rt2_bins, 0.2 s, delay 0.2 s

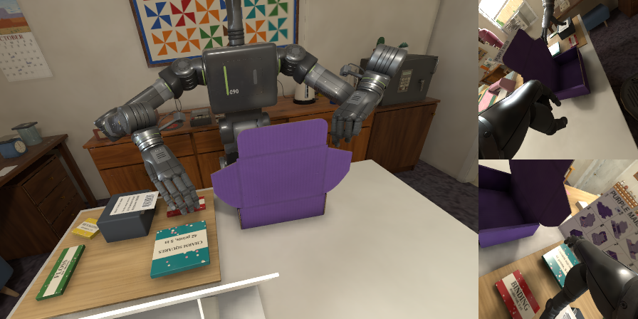R 497 -261 110, 0 0 -100, 86 51 0, 96, tips 15 -34 108, 21 128 109, 4 128 110, -13 129 106, -30 124 85. L 452 210 166, 0 0 -100, -34 94 0, 14, tips 15 -27 125, 15 -67 125, 6 -43 74, -10 -40 66, -21 -39 60. Base. Camera 976 -146 458, -87 9 -49, 16 98 -10

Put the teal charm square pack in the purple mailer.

0 149 128 120 128 128 101 0 128 128 128 128 128 128 128 128 128 128 128 128 128 128 128 128 128 128 128 128 128 220 128 128 128 128 128 128 128 128 128 128 128 128 128 128 128 128 128 128
